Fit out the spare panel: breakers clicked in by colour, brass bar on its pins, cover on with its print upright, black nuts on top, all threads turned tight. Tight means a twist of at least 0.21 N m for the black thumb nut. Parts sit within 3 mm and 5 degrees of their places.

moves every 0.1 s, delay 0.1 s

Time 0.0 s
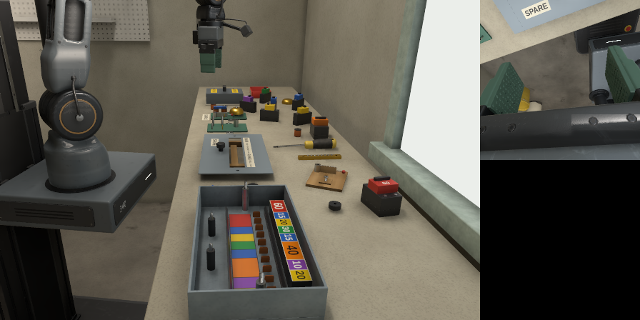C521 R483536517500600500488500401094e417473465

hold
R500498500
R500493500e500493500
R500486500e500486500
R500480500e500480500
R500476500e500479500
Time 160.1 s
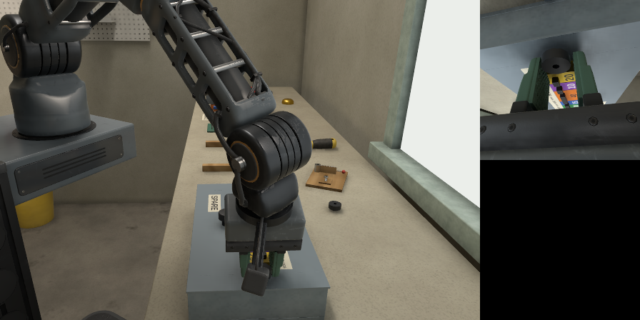C521 R509582358499596526400500495030e460482390

R499501478
R502500485
R505500494
R505500507
R502500517
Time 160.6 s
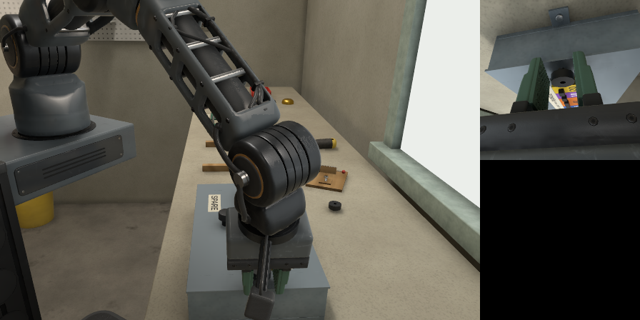C521 R510582351499596527400500496030e460486388

R501500523500500500500
R501500523
R497500515
R494500506
R494501495
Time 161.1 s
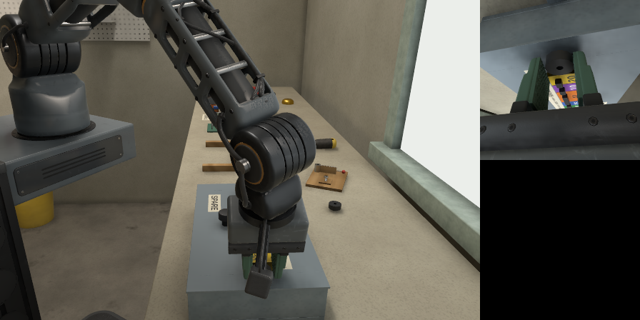C521 R509582359499597526400500496029e460481391

R497502485
R498502477
R499501477
R502500485
R505500495
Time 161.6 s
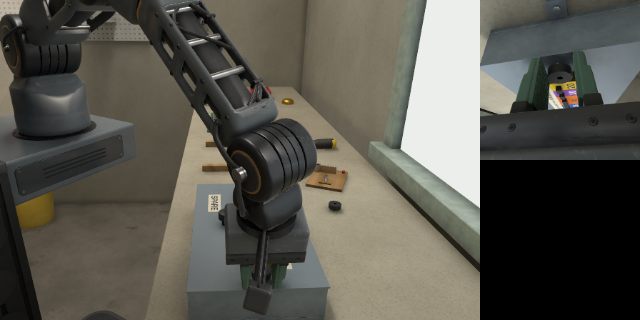C521 R509582352499596527400500495030e460486387

R504500507
R502500517
R501500523
R500500523
R497500515
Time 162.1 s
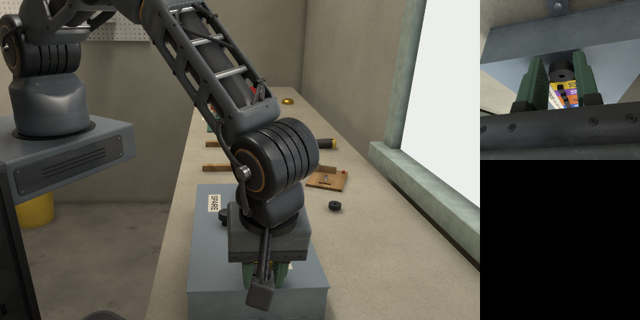C521 R510582357499596526400500496030e460482390

R494500507
R495501496
R497502485
R498501477
R499501477
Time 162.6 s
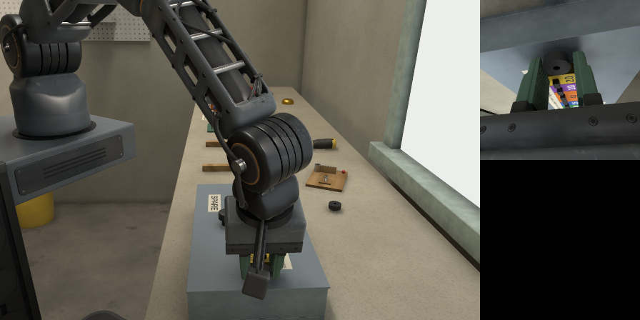C521 R509582356499596527400500495030e460484389

R498500485
R496500493
hold
hold
hold
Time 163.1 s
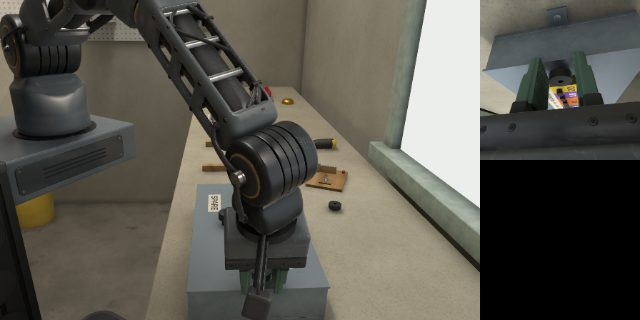C521 R509582351499596527400501496030e459486387

hold
R502500499
R506500501
R505500509
R502500518
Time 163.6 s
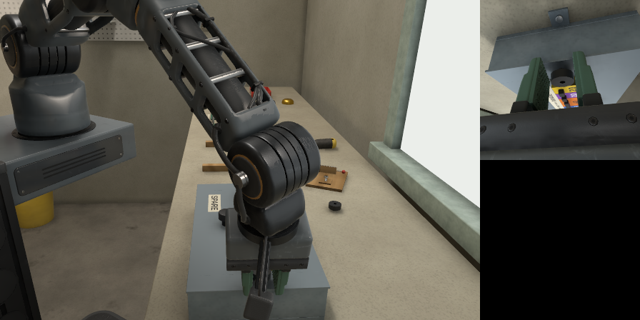C521 R510582351499596527400500496030e460486387

R501500523
R500500522
R498500515
R494500507
R495501495
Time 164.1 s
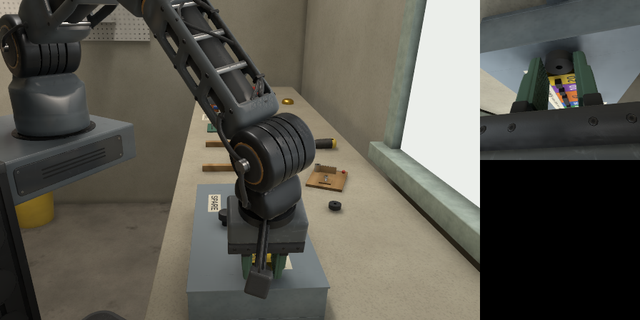C521 R509582359499597526400500496029e460480391

R497502484
R498501477
R499501478
R502501485
R505500494
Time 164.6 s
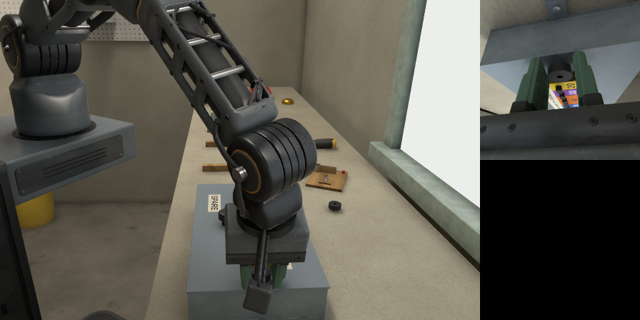C521 R509582352499596527400500495030e459486387

R505500507
R502500518
R501500523
R501500523
R497500515
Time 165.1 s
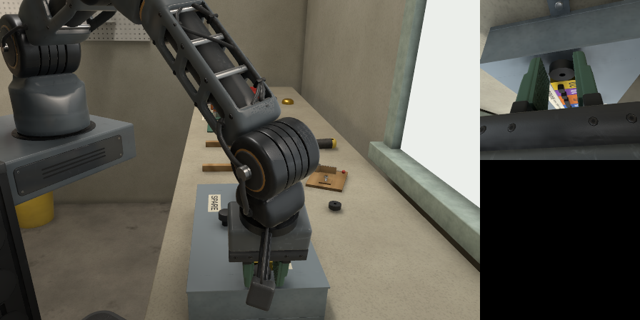C521 R510582357499596526400500496030e460482390

R493500506
R494501496
R497502485
R498501477
R499501477
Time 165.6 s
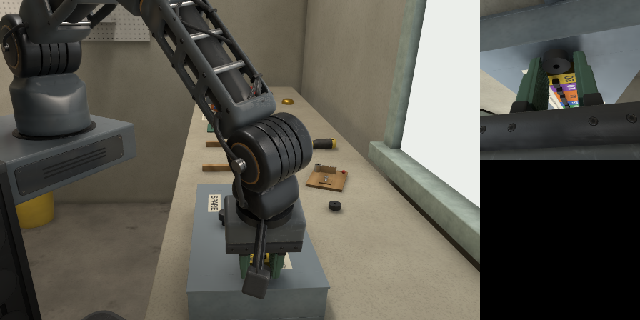C521 R509582356499596527400500495030e460483389

R502500484
R506500494
R505500508
R502500518
R501500523
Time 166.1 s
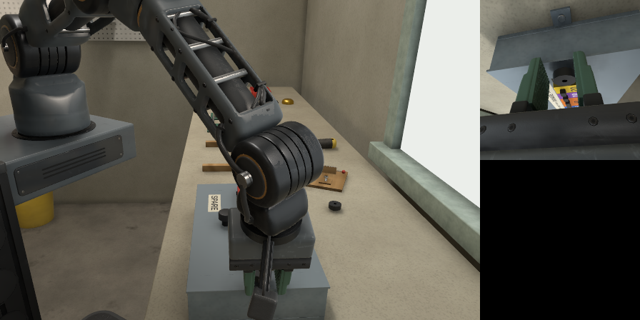C521 R510582353499596527400500496030e460485388

R500500522
R497500515
R494500507
R495501496
R497502485
